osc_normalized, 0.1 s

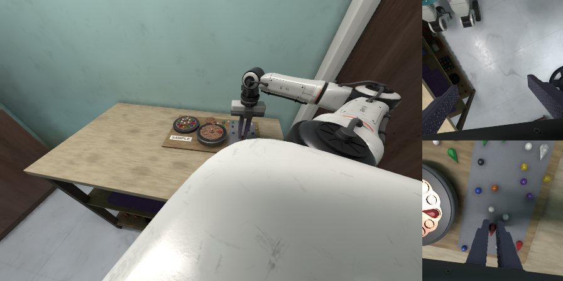R 226 -581 51, 0 0 -100, -91 -41 0, 14. L 416 308 455, 0 0 -100, 0 100 0, 128. Base. Head -61 43. Camera 110 -72 483, 36 -64 -68, -87 -49 0

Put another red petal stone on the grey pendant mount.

[0.157, 0.013, 0.058, 0.000, -0.002, 0.101, 0.83, 0.000, 0.000, 0.000, 0.000, 0.000, 0.000, -1.00, 0.000, 0.000, 0.000, 0.000, 0.000]
